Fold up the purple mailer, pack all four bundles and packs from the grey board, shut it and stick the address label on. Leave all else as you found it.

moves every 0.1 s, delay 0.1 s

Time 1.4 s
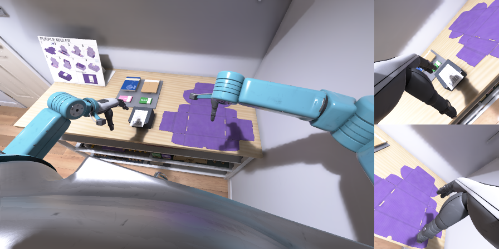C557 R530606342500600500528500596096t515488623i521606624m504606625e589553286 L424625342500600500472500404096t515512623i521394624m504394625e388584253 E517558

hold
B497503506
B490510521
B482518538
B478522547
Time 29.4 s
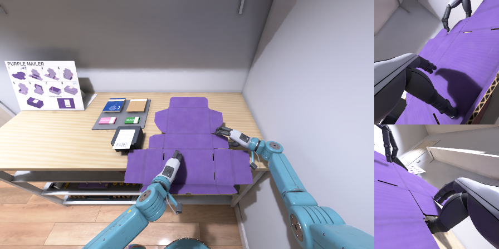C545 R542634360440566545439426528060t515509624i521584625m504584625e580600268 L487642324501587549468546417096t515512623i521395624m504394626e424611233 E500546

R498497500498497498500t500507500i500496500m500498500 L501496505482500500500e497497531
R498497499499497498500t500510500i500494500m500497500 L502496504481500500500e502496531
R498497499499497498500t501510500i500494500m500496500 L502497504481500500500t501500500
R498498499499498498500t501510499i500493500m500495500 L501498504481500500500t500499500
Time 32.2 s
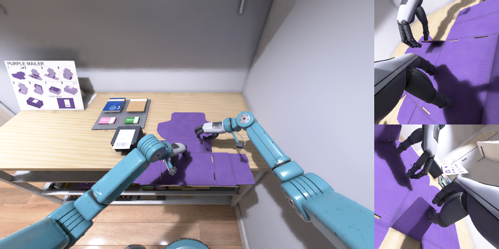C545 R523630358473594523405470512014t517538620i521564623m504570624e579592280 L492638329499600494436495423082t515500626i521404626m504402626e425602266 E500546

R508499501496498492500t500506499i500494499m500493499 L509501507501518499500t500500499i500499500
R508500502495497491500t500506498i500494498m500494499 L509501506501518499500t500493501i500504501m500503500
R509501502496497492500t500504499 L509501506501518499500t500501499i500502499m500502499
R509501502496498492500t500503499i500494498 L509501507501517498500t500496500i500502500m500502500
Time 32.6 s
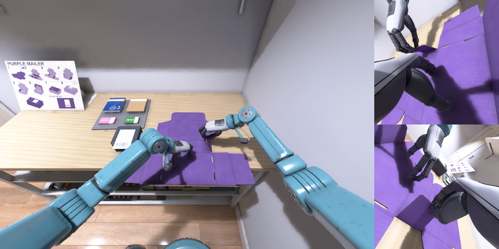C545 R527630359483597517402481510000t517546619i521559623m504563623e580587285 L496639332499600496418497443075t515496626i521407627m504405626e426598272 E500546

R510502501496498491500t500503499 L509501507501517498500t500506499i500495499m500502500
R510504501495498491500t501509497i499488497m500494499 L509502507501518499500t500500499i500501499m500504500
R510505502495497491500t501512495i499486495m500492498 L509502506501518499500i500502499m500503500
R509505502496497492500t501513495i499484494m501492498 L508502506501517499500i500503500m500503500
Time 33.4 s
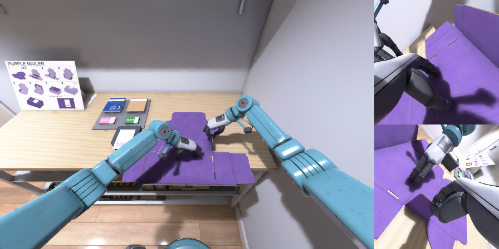C545 R533629360499600508400498506000t517546619i522558623m504560623e578581291 L502642337500600499401500484066t515493625i521411626m504413625e434592282 E500546

Rt500506498i499491497m500497499 L499513500
Rt500504499i500493498m500498500 Lt499502500m500496501
Rt500502500i500494498
Rt500502500i499495499m500499500 L497513499m500495501
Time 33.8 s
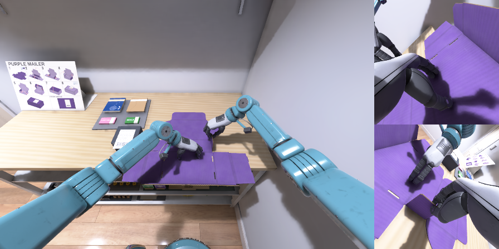C545 R533629360499600508400499506000t516544621i521557623m504559624e578581291 L503643338501600500401501484068t516496624i521412626m504414625e434592283 E500546

R501505500500500499500t501502500i499496499m500499500 Li499499499m500494501
Rt501501500i500498500m500500501
R500504501t501500500i500499500m500501501 L497513499m500493501
Rt501500500i500500501m500499500 Lt498501500m499492501
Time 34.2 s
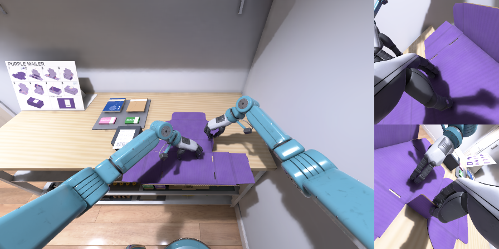C545 R533630360500600508400500506001t516542622i521557624m504559624e578581291 L503642338500600500401500484069t516496624i521411625m505414625e434592282 E500546

Rt500497501i500501500m500499500 Li501500501
Rt500497501i500501500m500500501 Lm499491501
Rt500497501i500501500m500501500e491505498 Lm499491501
Rt499496501i500501501m500501500e485509497 Lt497500500m499491501
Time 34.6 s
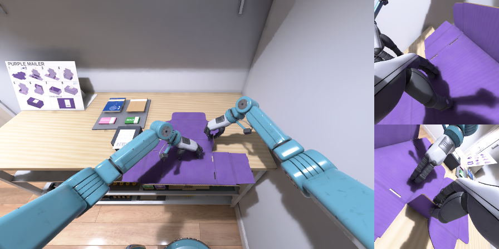C545 R533631359500600508400500506004t516540623i521558624m504559625e577582290 L503642338501600500401501484070t516496624i521411626m504411625e434592282 E500546

Rt499494501i500502501m500501500e484509497
Re485507498
Re485506498
Lt496500500
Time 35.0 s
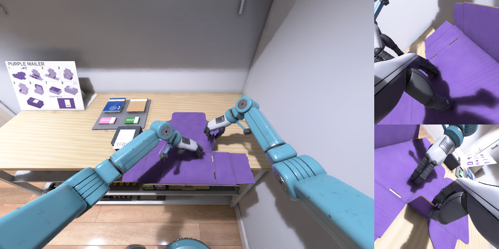C545 R533631359500600508400499506011t515534624i521560625m504560625e570585289 L503643338501600500401501484071t516496624i521411626m504410625e434592282 E500546

hold
Lm500495502
Li500500499
hold
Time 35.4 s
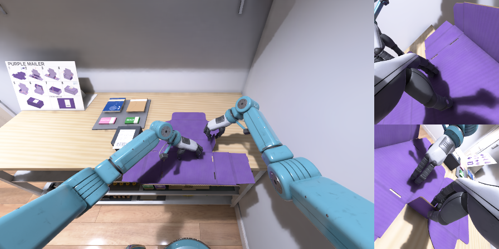C545 R533631359500600508400500506011t515533624i521560625m504560625e569586289 L503642338501600500401501484071t516496624i521411625m504410625e434592282 E500546

Rt500502500i500497500m500497500 Lt495500500
R500500501t500503500i500495500m500496500 Lm500495501
R499499501500499500500m500495500 Li500500501
R498500500t500503500i500495500m500495500 Lt495499500
R498500500t500503500i500495500m500495500
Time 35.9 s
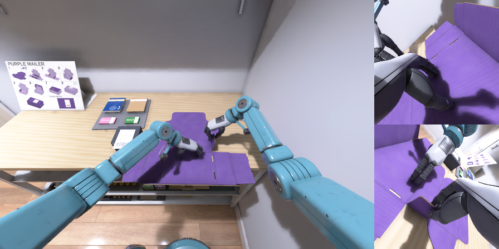C545 R533630359500600508400500505005t515536624i521555625m504555625e569586289 L503642338501600500401501484071t516496624i521410625m504410625e434592282 E500546

R498500500t500503501i500495500m500496500
R499499500501499500500t500505498i500496498m500498499
R500497497508500500500t502518492i499489494m501495496 Lt497498500m500498501
R500495493514500500500t504530485i498482490m501491494e518522476 Lt499494500i500502500m500501500
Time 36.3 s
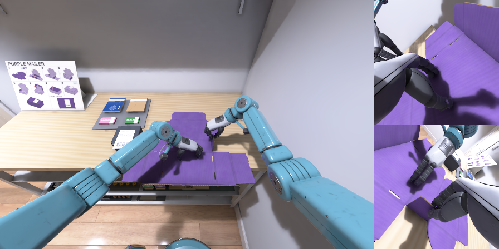C545 R532629359500599510400500504000t515537624i521551625m504553625e570588286 L503642338501600500401501484071t516496625i521411626m504410625e434592282 E500546

R500494491518500500500t504531484i498480489m501490494e521523471 Lt499490500i500505500m500503500
R499494491518500500500m500489495 Lt499489500i500505500m500504500
R499494490518500500500m500489494 Lt499490500
R499495489518500500500 Lt499492500i500503500m500503500
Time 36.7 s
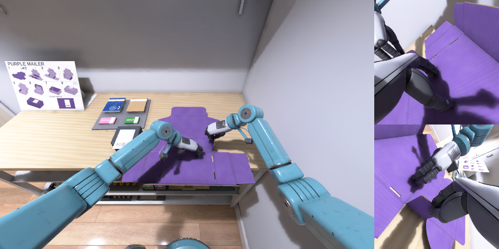C545 R532628355500594535400499505000t516540623i522551625m505552625e578598274 L503642338501600500401501484070t516496624i521412626m504410625e434592282 E500546

R500494488518500500500 Lt499494500i500502500m500502500
R500495487518499500500 L496513498499500501500t499495500i500501500
R499497487519499500500 Lt499496500
R499499485519500500500 Lm500501501
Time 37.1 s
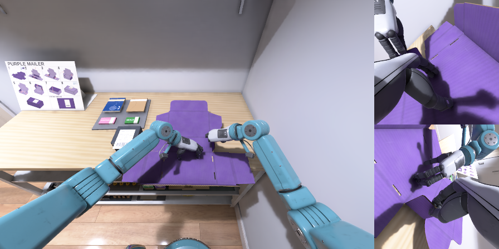C545 R532626351500581558400498503000t516540623i521551625m506552625e582604260 L503642338501600500401501484070t517497624i521412625m504410624e434592282 E500546

R500500483518500500500 Lt499497501i499500500
R500502481517500500500
R499505478513501500500
R498507476e500506467 Lt499498500
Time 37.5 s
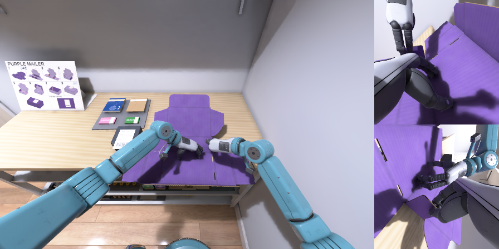C545 R532626345500564577400496503000t516540623i521551625m506552625e584608244 L503643338501600500401501485070t517497624i521412625m504410625e434592282 E500546

R498510477495501501500e497504480 Li500499500
R498511480486501502500e495503493 L496513499
R498512484481502502500e495502503
R497513487480502502500e495501509
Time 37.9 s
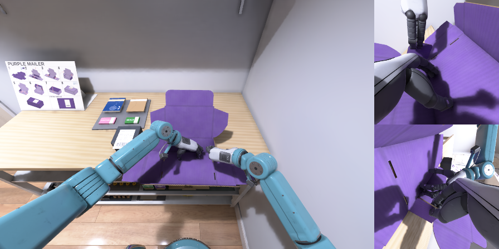C545 R532628336500569573400495505000t514540623i521551624m505552624e583609240 L503642338501600500401501485071t517497624i521412625m504410625e434592282 E500546

R497513491480503502500t507530485e493500512
R497514492479504502500
R498515494479504502500
R498516495480503502500
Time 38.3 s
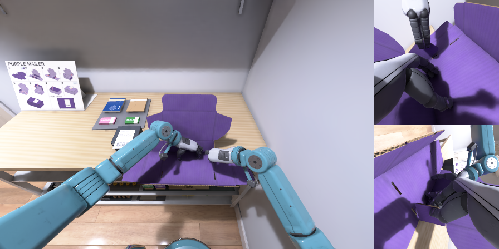C545 R530632332501585553401493512000t513540623i521551625m505552624e580609245 L503643338501600500401501485071t517497624i521412625m504410625e434592282 E500546

R499512498487502502500
hold
R500508500
R500508500497500499500
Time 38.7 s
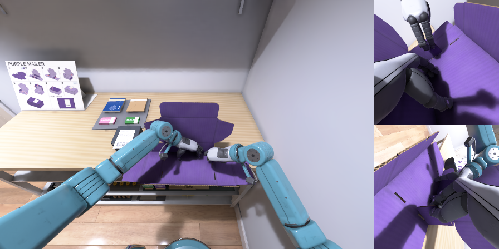C545 R530633331500591542401492515000t514540623i521551625m505552624e580609247 L503643338501600500401501485071t517497624i521412625m504410625e434592283 E500546

Rt508530485
hold
R501508501 L497513499
R505508503497499500500 L500512501499499501500
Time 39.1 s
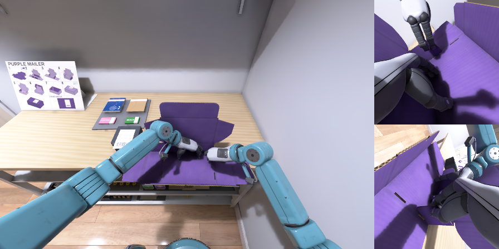C545 R530634331500591542401493515000t514540623i521551625m505552624e579609247 L503643338501600500401501485071t517497624i521412625m504410625e434592283 E500546

R509508505 L504511503499498501500
R512508507498499499500t509530485 L507511505
R513509509498498499500 L509510506499498501500
R513508509 L510509505499498501500
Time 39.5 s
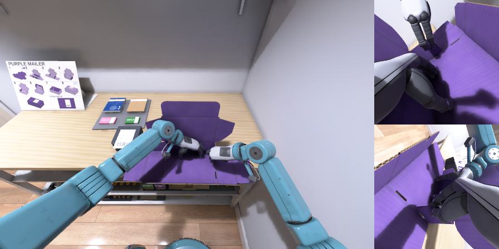C545 R533633333499591542401493513000t514540623i521551625m506552624e582608249 L506643340501600500401501483070t516499624i521415625m505414625e438591284 E500546

R513508508497499500500 L509509504
L506509502
hold
L501509499499499501500
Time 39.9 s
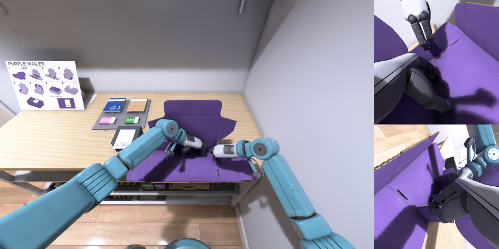C545 R536633335498591542401492512000t514540623i521551624m506553624e584607250 L509643341501600500402501482069t516499624i521415625m504415625e440590285 E500546

hold
hold
R499509501493503500500t510530484 L494496494501496501500t500492500i500498500m500499500
R495510502488506501500 L487484490502492501500t500487500i500502500m500500501
R492509501485507501500 L485474490504489500500t500481500i500510500m500505500
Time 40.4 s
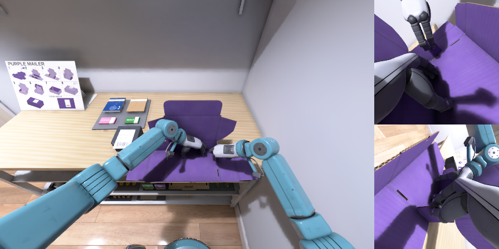C545 R535634334498592538401492514000t514540623i521551624m506553624e582607252 L507641339501600501402501478066t516494624i521413625m504413625e434592282 E500546

R492508499486507501500 L487472491505488499500t500481498i500513499m500508499
R495509498490504501500 L492474492506486499500t499504500i500499500m500501500
L495475494507484499500t499510500i500495500m500499500
L496475495507484498500t500511501
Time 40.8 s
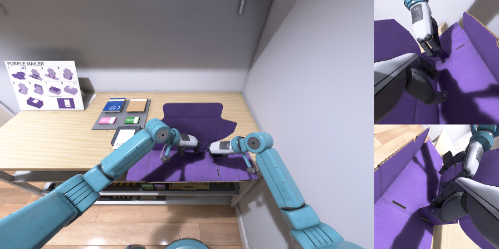C545 R533634335499597526403493523000t515540623i521551625m506552624e579606255 L502629335501600509408504460048t515482624i521420625m504418625e426596276 E500546

L496475496507484498500t500503500i500499500m500501500
L497475497508484498500i500501500
L498475497508484498500t500498500i500502500m500502500
L499473499509485497500t500495500i500503500m500501500
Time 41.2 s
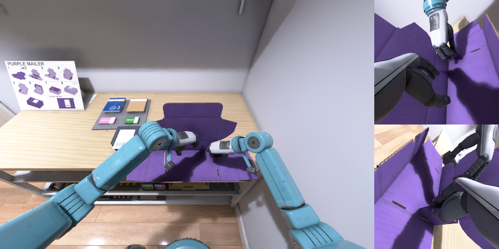C545 R533634335499597526403493523000t515540623i521551625m506552624e579606255 L501618334501598521421513441055t515488624i521418625m504418625e426599271 E500546

Rt510530484 L500472500510485495500t500497500m500502500
L501471501510486495500t500495500i500503500
L502471503510486495500t501488499i500508500m500505500
L503473505511486495500t500500501i500501500m500500501e510500503
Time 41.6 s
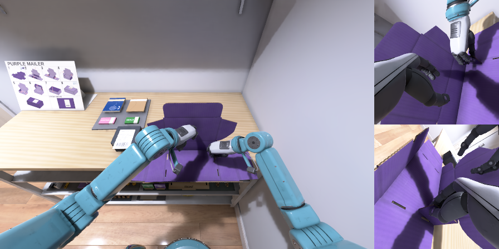C545 R533634335499597526403493523000t515540623i521551625m506552624e579606255 L501606335501594535436527428047t515483624i521422625m504420625e430601268 E500546

L503477509511486495500t500493499i500505499m500504499e505495509
L503485524509487495500t499503500i501500500m500503500e502489517
L504495538507488494500t500501500i500501500e507489517
L503505546505489494500t500499500i500500501m500499500e512493513
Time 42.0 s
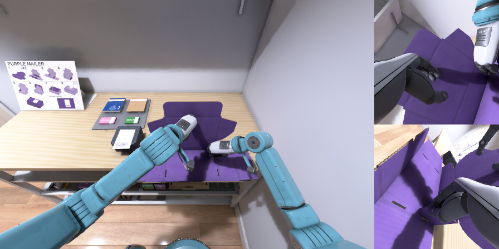C545 R533634335499597526403493523000t515540623i521551625m506552624e579606255 L502597342500588548454542422038t515479624i521426625m504425625e433598274 E500546

L502512546503491495500t500501500m500499500e515495509
Rt511530484m499490496 L501517544501493496500m500499501e515494509
L498520536499494497500e511495507
L481515511498496498500m499498501
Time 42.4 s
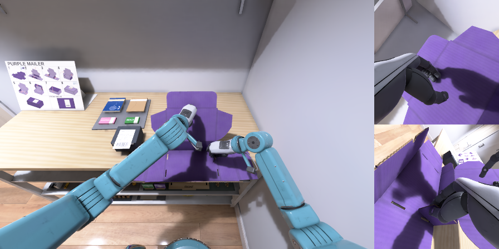C545 R532634335499596526403493523000t515540623i521551625m504552624e579607255 L503602361500587550468547418038t515480624i521427626m504427625e439596278 E500546

Rm501491496 L462507487498498499500i500499500
R500508497497500499500 L452503473499499499500m499498501
L452502471499499499500m500498501
L453502471498499500500
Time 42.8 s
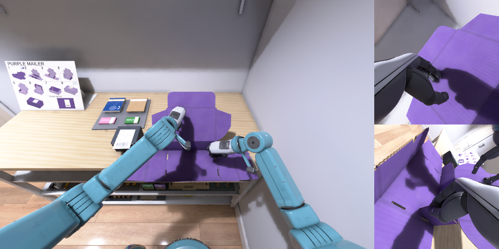C545 R533634335499597526403493523000t516540623i521551625m504552624e579606255 L488605355500587549472546416040t515481624i521426626m504426626e423600269 E500546

L452502471498499500500m500499500e453498472
L452507473499499499500e452494468
L453515477500498499500t500498501i500502500m500502500
L458528484502498499500t500496500i500504499m500503499
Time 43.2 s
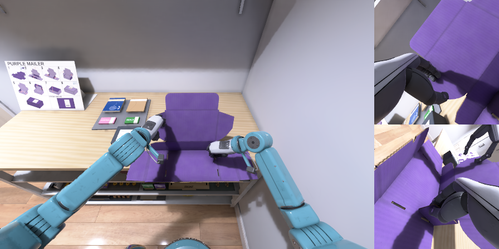C545 R532634335499597526403493523000t516540623i521551625m504552624e579606255 L468607344500588547474546415040t515481624i521426626m504424626e404598255 E500546

L466538493505498499500t501490499i500507499m501505499
L481543503504498499500t500499500i500501500m500501500
L495544512t500502500i500498500
L505543517m500499500
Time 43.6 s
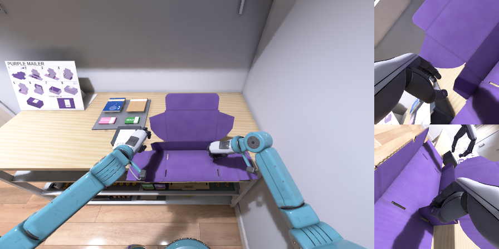C545 R532634335499597526403493523000t516540623i521551625m504552624e579606255 L456623343500586552477550417031t515475624i521430625m504428625e402600244 E500546

L509540515e522512504
L511527500499499500500e517510497
L513514482498498500500e510508487
L514505471496498499500e506506481
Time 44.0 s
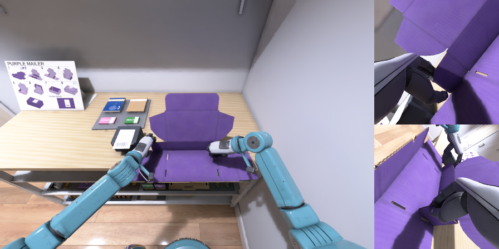C545 R532634335499597526403493523000t516540623i521551625m504552624e579606255 L459636345499586551478550416035t515478624i521428625m504427625e409604242 E500546

L516501468495497498500e507506481
L521499471495497498500
L527499477495497499500
L532499486497497499500i501501501
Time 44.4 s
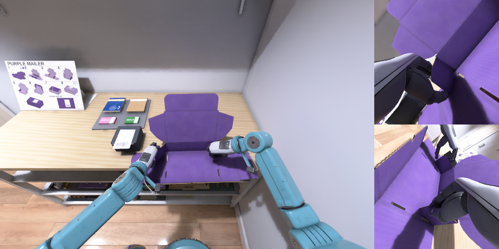C545 R532634335499597526403493523000t516540623i521551625m504552624e579606255 L467637333500589545483545412036t515478624i521427625m504427625e414607236 E500546

L536500493498497498500
L537500503499497498500
Rt507530484i497477488m500494497 L537500512500498499500e535506515
Rm500497499 L530500518500498499500e525501524
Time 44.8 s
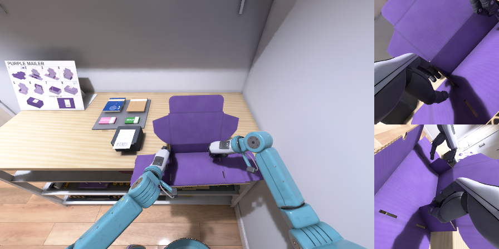C545 R533634335499597526403493523000t520540623i521553625m504548623e579606255 L481637331500590543489543410035t515478624i521429626m504427625e429611237 E500546

L521499518i501498500e514498526
L510499512500499500500e506498518
Rt503529485i497476487m501498499 L503500505
L501500502
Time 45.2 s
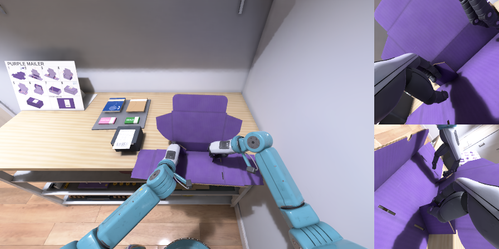C545 R533634335499597525403493523000t521541623i522553625m504548623e579606255 L488637337499590543491543410035t515478624i522428626m504428625e432611244 E500546

hold
Rt502529485
L499492500498501500500t500501501i499500500m500498501
L496473497495502501500m500497501
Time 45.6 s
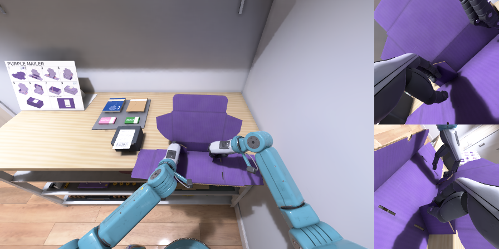C545 R533634335499597525403493523000t520541623i521553625m505548623e579606255 L488636337500590543491543410035t515478624i522428626m504429625e432611245 E500546

L489460493492503501500t500502500i500499500m500496501
R499506497t501529485 L479462490491504502500
R499505497 L469472488491505502500i500497500m500499500
R499504497 L460484487492506502500t500501500e459489502
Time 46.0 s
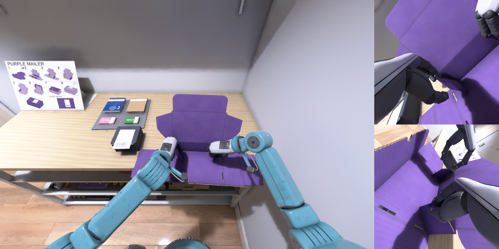C545 R532634335499597525403493523000t520541623i521553625m505548623e579606255 L482622333500594533486533407039t515480624i521427626m504425626e425609249 E500546

R500503498 L455495484493507502500t500501500m500500499
Rt500529485 L454503481494507502500t500501500
L457508478496508500500
R499504498 L460514475498508499500
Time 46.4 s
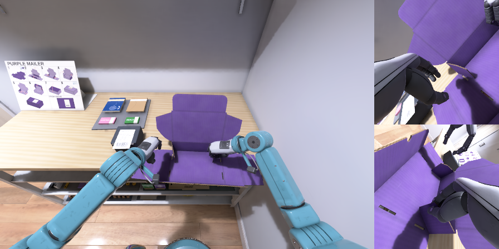C545 R533634334499597525403493523000t520541623i521553625m505548623e579606255 L464620325501597525476524406041t515481624i521425626m504425625e404602242 E500546

L462519472500508499500
R499506498t499529485 L464520472500508498500
R499507498 L471516477500506498500
R499508498e495502498 L485509488500503499500
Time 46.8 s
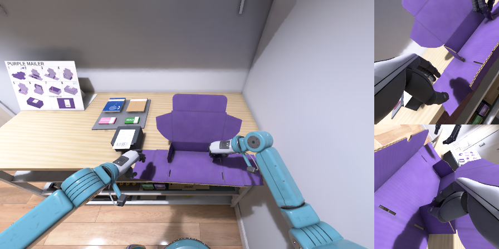C545 R533634335499597525403493523000t520541623i521553625m505548623e579606255 L449628314506597524465524409041t515481624i521425626m504425625e386588227 E500546

R500509498
Rt498529485i497475487m500498499
hold
hold
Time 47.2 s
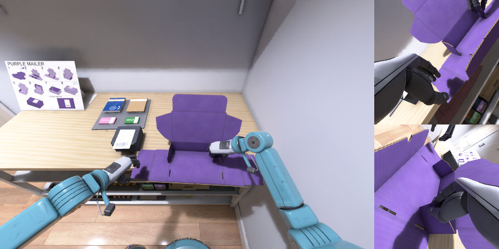C545 R533634335499597525403493523000t519541623i522554625m505548623e578607255 L447629312507597524464525410041t515481624i521425626m504425625e385587226 E500546

L505509480501500501500
L510517459503501503500
Rt497528485 L512520448504501504500
L513519451504500503500
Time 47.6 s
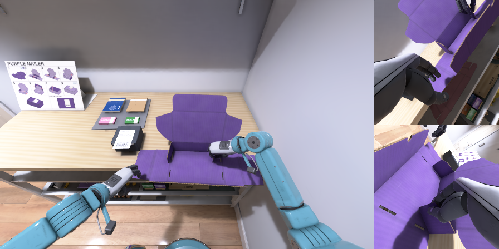C545 R533634335499597525403493523000t519541623i522553625m505548623e578607255 L450635298504596527462527411041t515481624i521425626m504425625e388588211 E500546

L523515464503500502500
L532509479t500502500i500498500m500498500
L529501501500500501500
L520494519499499500500t500502500m500498500
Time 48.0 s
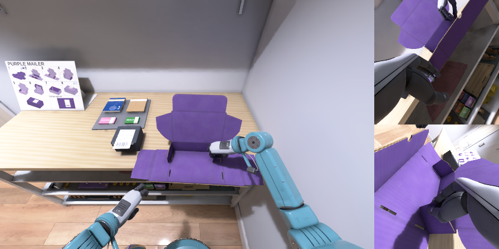C545 R533634335499597525403493523000t519541623i522554625m505548623e578607255 L461638289502595530462528412044t515483624i521423626m504424625e401593200 E500546

Rt496528485m500499499 L510491531499498500500t500503500i500497500m500497500e508520532
L506491534499498499500i500498500m500498500
L507494534498496498500t500505500i500495500m500494500
L512497532496493498500t500502500i500498500m500496501
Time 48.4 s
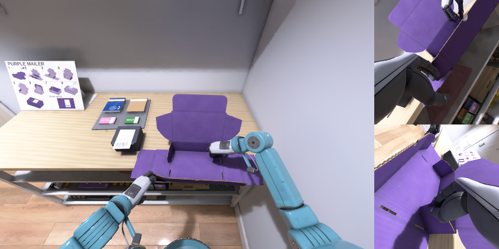C545 R533634335499597525403493523000t519541623i522554626m505549623e578607255 L465635302502596528466527410050t515486624i521420626m504421625e406601214 E500546

L519499529495490498500t500504500i500496500m500493500
L526499525495489498500t500501500i500499500m500495500
Rt495528485m500499500 L531499519496490498500m500499500
L533498513496491498500t501497500i500501500m500503500e540512521
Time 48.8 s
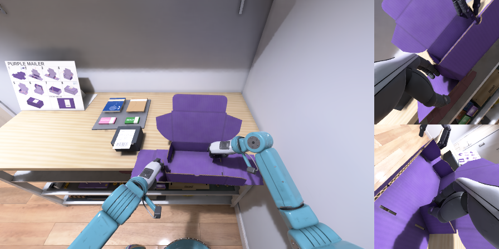C545 R533634334499597525403493524000t519541623i522554626m505549623e578607255 L475635312501598522480522404056t515488624i521419626m504415625e424610224 E500546

L526498507495493498500i500502500m500505500e526506521
L518498504494496499500t501496500m500501500e516503519
L513498502494497500500t501485498i500510498m500504499e512501517
L512498501494497500500t502472494i500518496m500508498e511501516
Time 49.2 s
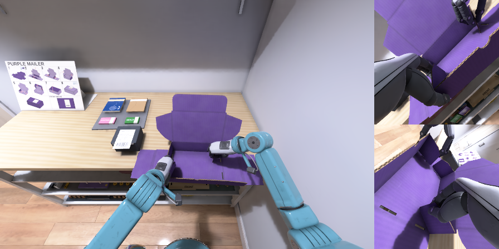C545 R533634334499597525403493524000t518541623i522554626m505549624e578607255 L483634314501599514488514402048t515484624i521423625m504419625e432612232 E500546

Rt494528486i497474486 L511498500495498500500t503465490i500522495m500511498e509501515
L510498500495499500500i500515496e507500514
L509497501495499500500t503478492i500515496m500510498e505499514
L509497500496499499500t504483495m500508499e504498514
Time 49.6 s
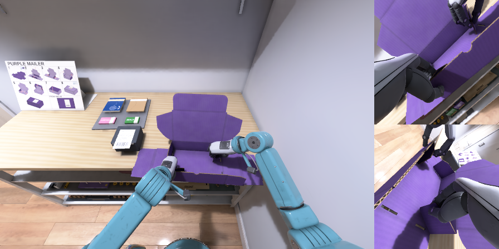C545 R533634335499597525403493524000t517540623i521553625m505549624e578607255 L487633313500600506491506401008t515460619i521441622m504431623e435612238 E500546

L508498499496500500500t503490497i500509498m500507499e503499513
L508498499496500500500t503493499i500506499m500503501e502499511
Lt502498500i500503500m500500501
Lt502500501i500500501m500498502
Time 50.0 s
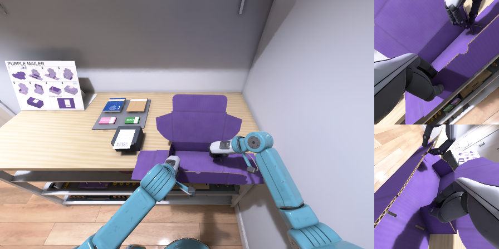C545 R533634335499597525403493524000t517540623i521553625m505549624e578607255 L489633312499600501492501400007t514462622i521443623m504437623e436612242 E500546

Lt503502501i500498501m500497501
Lt502501501i500500501m500499501
Lt501501501i500499501
Rt494528485 L501500500t500499500i500501500
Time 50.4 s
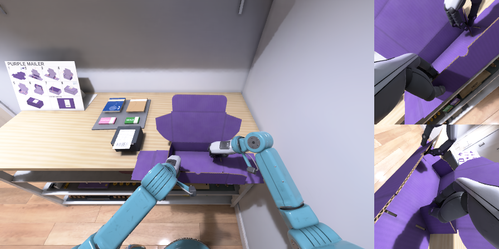C545 R533634335499597525403493524000t517540623i521553625m505549624e578607255 L490633312500600501492501400013t515466623i521441625m504435624e436612242 E500546

L502501499499500500500t500502501i500496501m500499501e497499505
L502501498t500503501m500501501e494499507
L502501497499500500500i500498501m500500501e494499507
L502501497t501500500m500505500e497499504
